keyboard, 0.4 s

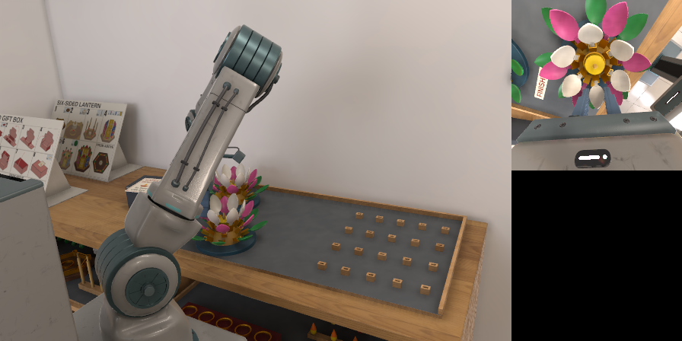R -154 468 1044, -7 100 -2, 2 -2 -100, 27. Base. Camera 568, -2 33 94, 100 5 0

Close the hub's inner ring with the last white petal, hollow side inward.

> d1 f4 x3
